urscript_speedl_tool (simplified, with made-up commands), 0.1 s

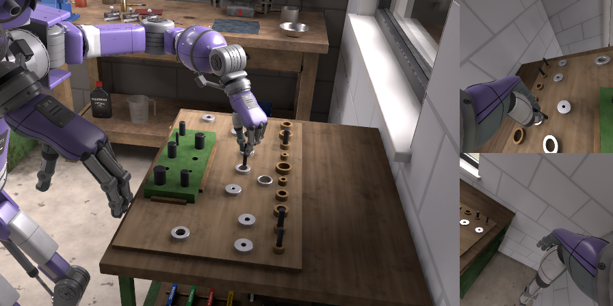R -178 365 498, 0 100 0, 97 0 -22, 96, tips 15 -12 123, 21 106 124, 4 106 125, -13 107 122. L 65 578 987, 1 100 0, -61 0 79, 0, tips 15 -37 124, 16 -56 126, 7 -45 62, -10 -43 56. Base. Camera 690, 2 51 86, 100 -4 0

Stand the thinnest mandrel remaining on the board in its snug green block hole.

right: speedl(in_tool([0.000, 0.000, 0.000, 0.00, 0.00, 0.00]), a=5)
right: rq_move(0)
right: set_thumb([0.000, 0.000, 0.000])
right: set_index([0.000, 0.000, 0.000])
right: set_middle([0.000, 0.000, 0.000])
right: set_ring([0.000, 0.000, 0.000])
left: speedl(in_tool([0.176, 0.137, -0.040, 0.00, 0.00, 0.00]), a=5)
left: rq_move(255)
left: set_thumb([0.000, 0.000, 0.000])
left: set_index([0.000, 0.000, 0.000])
left: set_middle([0.000, 0.000, 0.000])
left: set_ring([0.000, 0.000, 0.000])
set_base([0.000, 0.000, 0.00])
